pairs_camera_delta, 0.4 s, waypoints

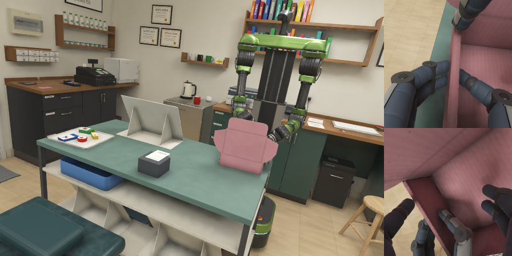R 354 157 1351, -3 100 -8, -68 4 73, 92, tips 0 -55 146, 12 54 147, -12 54 147. L 408 195 1364, -31 83 -46, -94 -21 26, 4, tips 0 16 144, 12 -5 145, -12 -5 145. Base. Camera 1439, 12 -95 -29

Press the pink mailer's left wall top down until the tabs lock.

R: position x=-2 y=+22 z=+6 rotation rx=+0.2 ry=-1.0 rz=-0.4 grip=+1 | L: position x=+0 y=+0 z=+0 grip=-4 thumb thumb_x=+0 thumb_y=-13 thumb_z=-5 index index_x=+0 index_y=+10 index_z=-5 middle middle_x=+0 middle_y=+10 middle_z=-5 | base forward=+0 left=+0 turn_left=+0.0
